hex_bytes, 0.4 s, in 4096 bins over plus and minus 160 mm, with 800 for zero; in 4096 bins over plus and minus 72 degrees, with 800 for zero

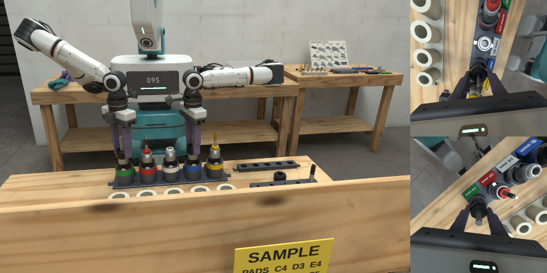R -293 481 981, 0 100 0, 80 0 -60, 50. L -41 481 1020, 0 100 0, -47 0 88, 49. Base. Camera 611, 0 39 92, 100 -1 0

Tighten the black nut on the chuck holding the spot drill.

7FF7FA8017FF7FE899B0E8018008008037F8809800800800800
